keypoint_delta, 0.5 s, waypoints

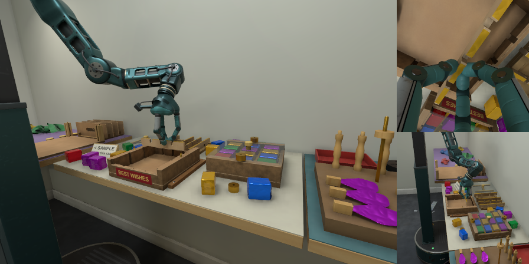R -119 162 635, -1 100 -2, 46 3 89, 3, tips 0 -15 153, 6 3 150, -6 3 150. Base. Camera 261, -1 21 98, 100 4 0

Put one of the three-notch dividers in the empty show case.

R500504497494499489506500508t500524486i479487483m523487482 B500500500
